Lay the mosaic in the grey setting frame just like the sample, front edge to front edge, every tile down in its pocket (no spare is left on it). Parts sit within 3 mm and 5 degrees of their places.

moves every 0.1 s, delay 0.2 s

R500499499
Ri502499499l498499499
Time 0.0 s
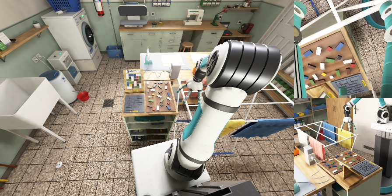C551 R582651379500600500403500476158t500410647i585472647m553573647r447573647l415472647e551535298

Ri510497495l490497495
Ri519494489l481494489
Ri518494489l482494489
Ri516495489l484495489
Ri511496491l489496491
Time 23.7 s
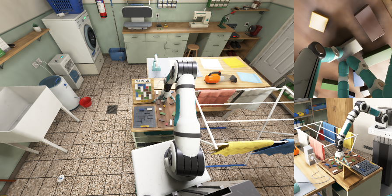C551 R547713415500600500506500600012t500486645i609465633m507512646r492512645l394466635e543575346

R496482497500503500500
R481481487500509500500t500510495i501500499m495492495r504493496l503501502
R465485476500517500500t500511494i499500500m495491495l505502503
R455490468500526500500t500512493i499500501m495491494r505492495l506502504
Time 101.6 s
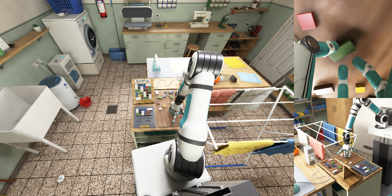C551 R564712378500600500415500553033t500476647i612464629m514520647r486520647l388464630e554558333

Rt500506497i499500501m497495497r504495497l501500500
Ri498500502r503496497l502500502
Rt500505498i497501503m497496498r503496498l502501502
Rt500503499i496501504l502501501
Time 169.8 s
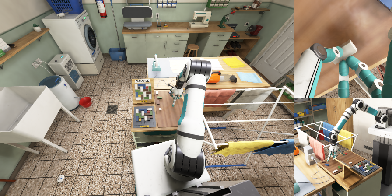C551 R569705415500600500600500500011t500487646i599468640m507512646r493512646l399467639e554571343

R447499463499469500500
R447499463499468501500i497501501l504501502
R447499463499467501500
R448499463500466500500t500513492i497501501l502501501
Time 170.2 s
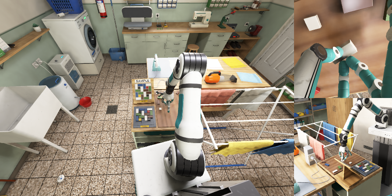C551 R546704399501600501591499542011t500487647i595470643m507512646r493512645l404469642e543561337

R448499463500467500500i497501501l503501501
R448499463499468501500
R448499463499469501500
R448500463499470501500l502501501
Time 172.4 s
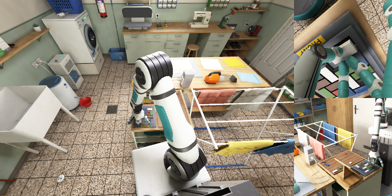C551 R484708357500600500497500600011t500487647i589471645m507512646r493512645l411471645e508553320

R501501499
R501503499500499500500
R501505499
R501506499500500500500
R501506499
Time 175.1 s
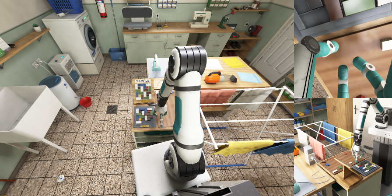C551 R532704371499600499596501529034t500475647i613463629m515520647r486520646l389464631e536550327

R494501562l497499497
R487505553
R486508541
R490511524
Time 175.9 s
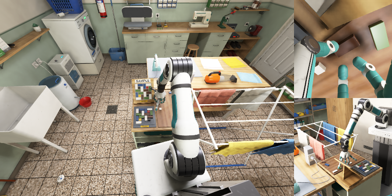C551 R532710409500600499600500500034t500475647i613463629m515520647r486520646l389464631e536570343

hold
R501504499501501500500t500503499m499499500r501499500l498499498
R501507499t500506499m497496500r503496500
R501505499500501500500t500509500m495493500r505493500
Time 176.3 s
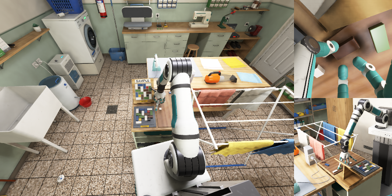C551 R532711410500600500600500500034t500475647i613463629m515520647r486520646l389464631e536570344

Rt500507500m494491500r506492500l499500499
Rm497495500r503496500
Rt500501500m498497500r501499500
Rt500507497i498501502m496495497r503495497l500500499
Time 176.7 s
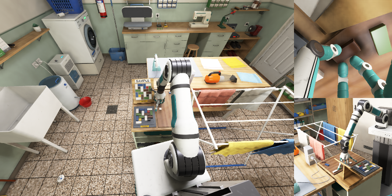C551 R532713410500600500600500499019t500483647i613463629m511515647r490515647l388463629e536571344

Rt500508496i496502504m496495496r504494496l502500501
Rt500508496i494502505m496494496l503501503
Ri494502505r504494497l502501502
R500498499t500508496i494502505m497494496r504493496l501501501
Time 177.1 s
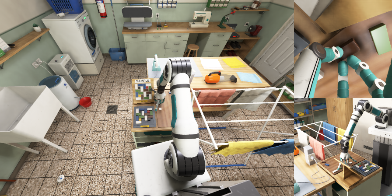C551 R532713410500600500600500499012t500487646i611464631m508512646r492512646l391465633e536571344

R500496498i494502505m496493496l502501501
R501488497t500510495i494502504r504492496l503501502
R502480492t500511494m496492495r504492495l504501503
R503480473i497501502m495492495r505491495l506502504
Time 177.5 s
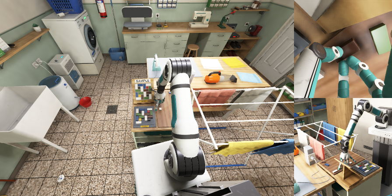C551 R532712409500600500600500499011t500486646i604466637m507512646r493512646l395466636e536571344

R503486451500499500500t500512493i494502503m495491494r505491494l506502504
R494492439
R481496437500498500500t500513492i494502503m495490494r505490494l505501503
R466498443i495502503l505501503
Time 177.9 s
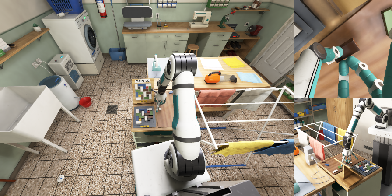C551 R533705398500600500600500499011t500486646i598468640m507512646r493512646l401468640e536561336

R455499450499498500500
R448500457499498501500
R446501462
R452502468499499501500
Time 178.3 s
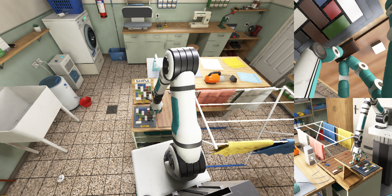C551 R519704374501600501600499502011t500486646i591471644m507512646r493512646l406469643e528551327

R461503474
R475507484i499500500l501501500
R487509491
R496506497l502501501
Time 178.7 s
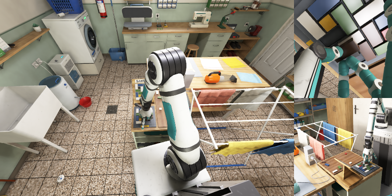C551 R498705360500600500600500503011t500486646i590471645m507512646r493512646l406469643e516550321

R500501499500500500500l503501501
hold
hold
R500500500500499501500
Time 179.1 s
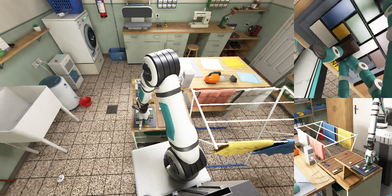C551 R495708357500600500600500503011t500486646i589471645m507512646r493512646l409470644e513552322

R500502501
R501504500
R501505500
R501505500
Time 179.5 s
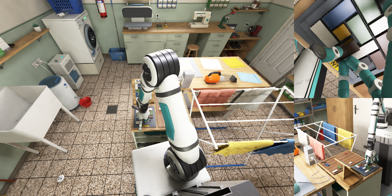C551 R494709358500600500600500504011t500486646i589471645m507512646r493512646l411471645e513552322

R501506499
hold
R501501499
hold
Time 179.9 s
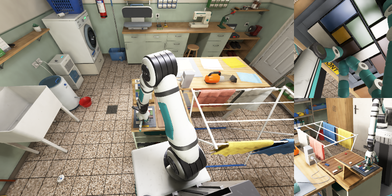C551 R494711358500600500600500504011t500486646i589471645m507512646r493512646l411471645e512554324

hold
Rm495491494r505491494
R501500499t500507495i506498497m498495496r502495496l494498497
R501499499t500497498i513496492m504503499r496503499l484495491
R502496500t500490500i518494489m507508501r492508501l482494489
R503488501t500489501i514495491m508509502r492509502l485495489
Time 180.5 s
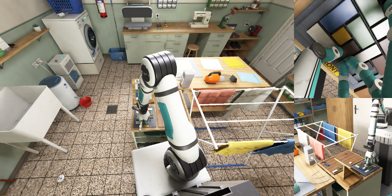C551 R494712358500600500600500504011t500486646i592470643m507512645r493512645l407470643e512555324

R507482503t500492502i510496492l491497492
R520479514501501499500i506498495m502503501r498503501l494498495
R535481526502501499500
R545487535503501499500
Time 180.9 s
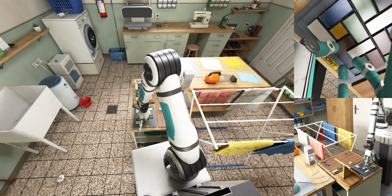C551 R497707359500600500600500504033t500475646i609464632m514520646r485520647l390464631e514552322

R550494539503502498500
R551498542504502498500
R550500543504502498500
R548500544504502498500
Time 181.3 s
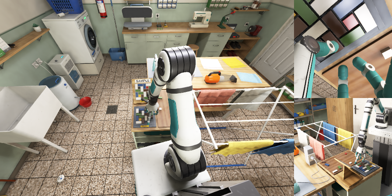C551 R516702375502600504600498502034t500475647i613463629m514521647r485520647l387463629e525550324

R545499546505502498500
R541499550506503497500
R537500553506503497500
R530500557505502498500
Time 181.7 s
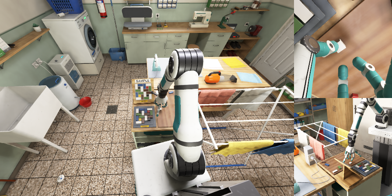C551 R536702395504599510600496498034t500475647i613463629m514521647r485520647l387463629e535554331

R524500560505502498500
R515499562505503498500
R505499563506503498500
R496499564506502498500
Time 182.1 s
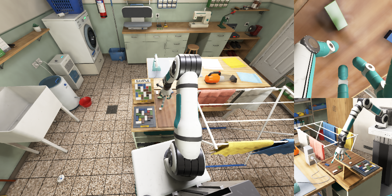C551 R547702417507599516600494495034t500475647i613463629m514521647r485520647l387463629e541564340

R488500562505502498500
R482500557504502499500
R478500552504501499500
R478501545504501499500
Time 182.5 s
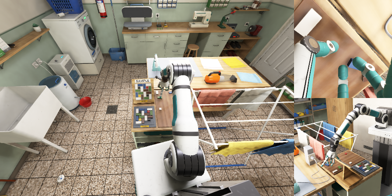C551 R546702448510597522599492490034t500475647i613463629m514521647r485520647l387463629e540580349

R478503538
R483506527503500500500
R489509514
R495507505
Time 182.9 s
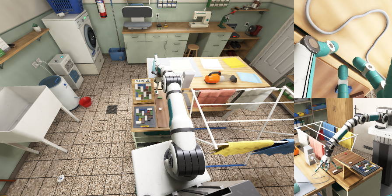C551 R537704467512596525599491488034t500475647i613463629m514521647r485520647l387463629e536602356

hold
hold
hold
hold
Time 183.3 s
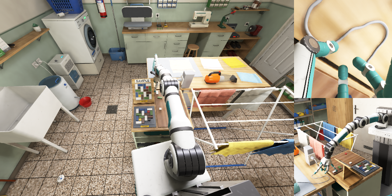C551 R535706470512596527599491488034t500475647i613463629m514521647r485520647l387463629e534610357

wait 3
R501504499
R501509500
R501509500
R501505500
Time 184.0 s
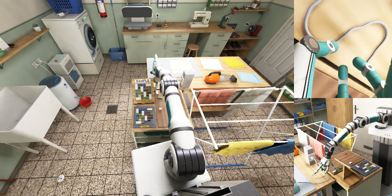C551 R535707470512596527599491489034t500475647i613463629m514521647r485520647l387463629e534611357

R505502499
R510499498
R513498498
R514498499
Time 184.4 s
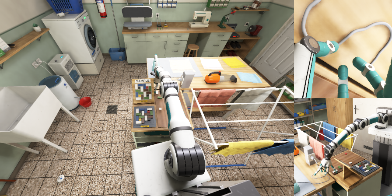C551 R536710470512596527599491488034t500475647i613463629m514521647r485520647l387463629e535614357

R513499499
R511499499
R506496498
R500492498
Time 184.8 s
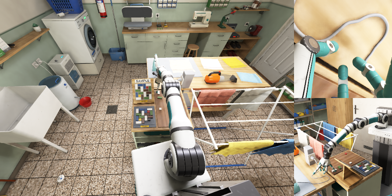C551 R541710470512596527599491488034t500475647i613463629m514521647r485520647l387463629e537613358

R498487499
R498486497
R498488490498500500500
R496492480495498501500
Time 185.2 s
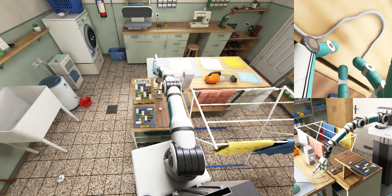C551 R542707470512596527599491489034t500475647i613463629m514521647r485520647l387463629e538611357

R494496467489496504500
R492499456484494506500
R491505455484494506500
R492510460487495506500
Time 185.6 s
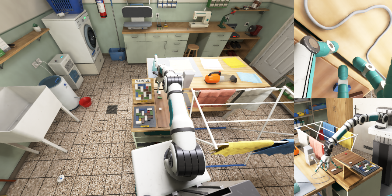C551 R540704462509598519599493492034t500475647i613463629m514521647r485520647l387463629e538601356

R495514474491497504500
R498515488496498502500
R499510496
hold
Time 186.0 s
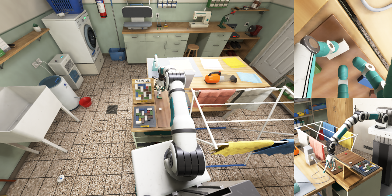C551 R537708446500600501600500500034t500475647i613463629m514521647r485520647l387463629e538596355

hold
hold
hold
R501503499500504500500t500504500m498497500r502497500
R501507498500508500500t500508500m496494500r504494500
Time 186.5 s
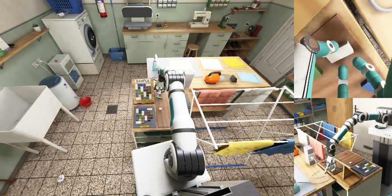C551 R537711445500600500600500501034t500475647i613463629m514521647r485520647l387463629e538598355

R501505498500506500500t500510500m494491500r506491500
Rt500506500m497495500r504495500
Rt500500499m497495499r504495499
Rt500506497i499500501m497496497r503496497l501500501
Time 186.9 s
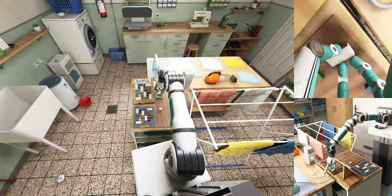C551 R537713445500600500600500494020t500483647i613463629m510515647r489515648l387463629e538599356

Rt500507496i497501503m497496497r502496497l503501503
Ri496501503m498496497r502496497l504501503
Rt500505498i496501504m498496498r502496498l504501504
Rt500506497i496501503m498495497r503495497l504501503
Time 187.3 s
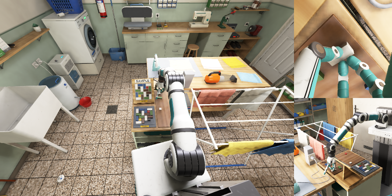C551 R537713445500600500600500494013t500486645i611464631m508512646r492512646l389464631e538599356

R500498499i494502505m497495497l506502505
R500496499t500507496m497494496r504494496l506502505
R501488498t500508496i494502504m496493496r504493496l506502505
R504481495
R517480482t500510495i496502503m496492496r504492496l501501501
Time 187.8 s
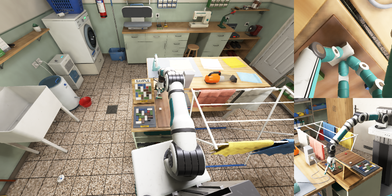C551 R537712445500600500600500494012t500486645i604466636m508512645r493512646l396466636e538599356

R529485467500499500500t500511493i494502504m496492495r504492495
R535490455
R534495447499499500500t500513492m495491494r505491494l501500501
R526498442499498500500i497501502
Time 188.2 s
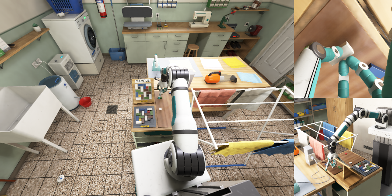C551 R543706437500600501600500494011t500486646i599468640m507511645r493511645l398467639e542586352

R515499439
R499499438499498500500
R484499439499497500500
R471499443l501500501
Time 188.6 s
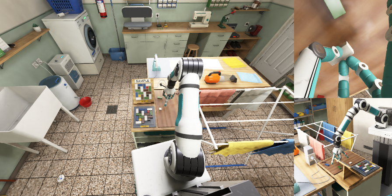C551 R554705413500600501600500496011t500486646i594469643m507511645r493511645l400467640e547568342

R463499447500498499500
R457499452499498500500
R454499455499498500500
R454500457499498500500
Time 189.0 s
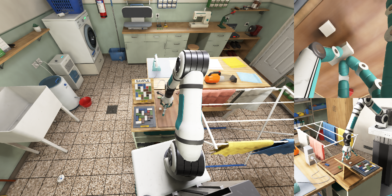C551 R543704389500600501600500500011t500486646i594470644m507511645r493511645l400467640e541556333

R456501459
R462502464500499501500
R470503471500499501500
R482507481
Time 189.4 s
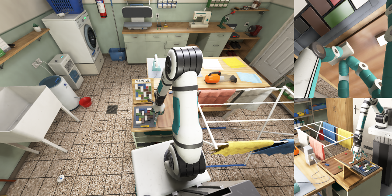C551 R523705370501600500600499503011t500486646i593470644m507511645r493511645l402468641e531550326

R492509491
R498506496
hold
hold
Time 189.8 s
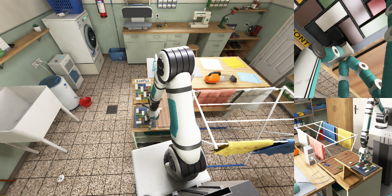C551 R514708362501600500600499503011t500486646i593470644m507511645r493511645l402468641e525550325

hold
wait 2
R501499500
hold
R501499500
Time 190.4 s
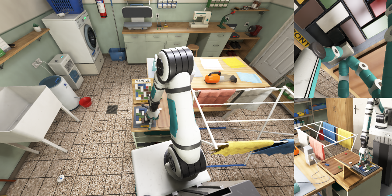C551 R514708361500600500600500503011t500486646i593470644m507511645r493511645l402468641e524551325

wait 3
R501503499
R501506499500499500500
R501508499
R501508499
